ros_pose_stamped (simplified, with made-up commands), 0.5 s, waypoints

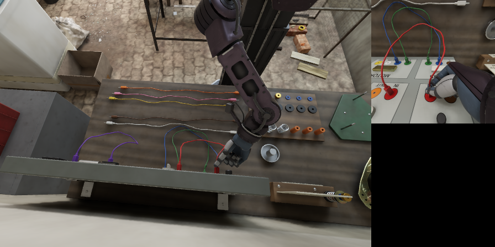R 672 -237 214, 75 -64 -18, 0 27 -96, 0, tips 14 32 105, 15 45 106, 6 37 54, -8 35 49, -18 35 44. Base. Camera 752 -312 739, -36 -6 -93, -9 100 -3
pose: {position: {x: 0.6719, y: -0.2365, z: 0.2145}, orientation: {x: -0.249, y: 0.726, z: -0.553, w: 0.325}}
gripper: {position: 0.0000}
thumb: {thumb_x: 0.0144, thumb_y: 0.0323, thumb_z: 0.1052}
index: {index_x: 0.0149, index_y: 0.0455, index_z: 0.1062}
middle: {middle_x: 0.0057, middle_y: 0.0372, middle_z: 0.0543}
ring: {ring_x: -0.0082, ring_y: 0.0349, ring_z: 0.0486}
little: {little_x: -0.0182, little_y: 0.0345, little_z: 0.0439}
base: {forward: 0.0000, left: 0.0000, turn_left: 0.000}

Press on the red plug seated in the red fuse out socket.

pose: {position: {x: 0.6650, y: -0.2345, z: 0.2138}, orientation: {x: -0.250, y: 0.726, z: -0.552, w: 0.325}}
gripper: {position: 0.0008}
thumb: {thumb_x: 0.0130, thumb_y: 0.0264, thumb_z: 0.1043}
index: {index_x: 0.0131, index_y: 0.0516, index_z: 0.1051}
middle: {middle_x: 0.0057, middle_y: 0.0365, middle_z: 0.0605}
ring: {ring_x: -0.0082, ring_y: 0.0352, ring_z: 0.0508}
little: {little_x: -0.0183, little_y: 0.0340, little_z: 0.0466}
base: {forward: 0.0002, left: 0.0000, turn_left: 0.000}
